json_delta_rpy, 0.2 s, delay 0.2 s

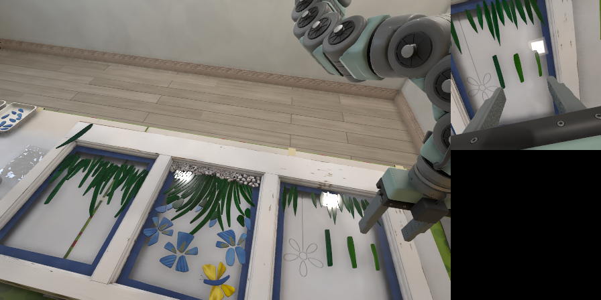R 613 273 150, 0 0 -100, -2 100 0, 69. Base. Camera 920 3 598, -70 -12 -70, -20 98 3

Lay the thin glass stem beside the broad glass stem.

{"done": true}
